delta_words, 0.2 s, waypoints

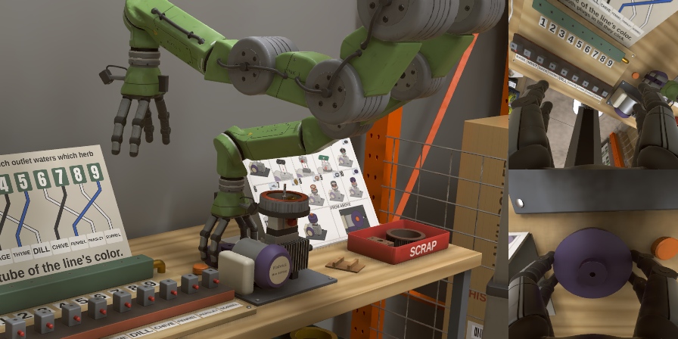R -28 610 1903, 1 100 0, -72 0 -69, 105, tips 19 -61 148, 18 59 147, -18 59 147, -18 -61 147. L -202 306 1616, 0 100 0, 30 0 95, 126, tips 18 74 147, 18 -74 147, -18 -74 147, -18 74 147. Base. Camera 635, 1 21 98, 100 -5 0

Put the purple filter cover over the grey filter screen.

R up 15 close 15t500512501i500479501m500478501r500525502 L right 0 B500500500
